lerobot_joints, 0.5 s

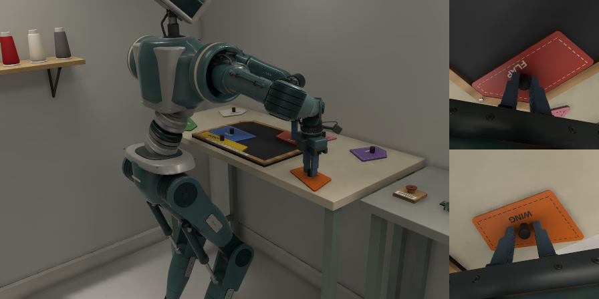R joints 100 103 -124 131 -108 74 -132, 254 -401 24, 0 0 -100, -27 -96 0, 30. L joints 88 -16 -109 56 -81 73 19, 453 -143 35, 0 0 -100, 79 61 0, 17. Torso joints 389. Base. Camera -720 -1245 575, 56 75 -35, 79 -61 -4
{"right_j1.pos": 100.2, "right_j2.pos": 102.6, "right_j3.pos": -124.3, "right_j4.pos": 131.0, "right_j5.pos": -108.3, "right_j6.pos": 73.6, "right_j7.pos": -132.4, "right_grip.pos": 27, "left_j1.pos": 87.9, "left_j2.pos": -16.2, "left_j3.pos": -109.4, "left_j4.pos": 56.2, "left_j5.pos": -81.1, "left_j6.pos": 73.2, "left_j7.pos": 19.0, "left_grip.pos": 15, "t1.pos": 389.1, "forward.pos": 0.0, "left.pos": 0.0, "turn_left.pos": 0.0}

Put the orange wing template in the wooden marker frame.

{"right_j1.pos": 97.0, "right_j2.pos": 101.6, "right_j3.pos": -122.0, "right_j4.pos": 130.6, "right_j5.pos": -107.9, "right_j6.pos": 72.4, "right_j7.pos": -132.0, "right_grip.pos": 9, "left_j1.pos": 87.2, "left_j2.pos": -16.9, "left_j3.pos": -109.7, "left_j4.pos": 54.5, "left_j5.pos": -81.2, "left_j6.pos": 73.0, "left_j7.pos": 18.2, "left_grip.pos": 9, "t1.pos": 389.1, "forward.pos": -0.3, "left.pos": 0.0, "turn_left.pos": 0.0}
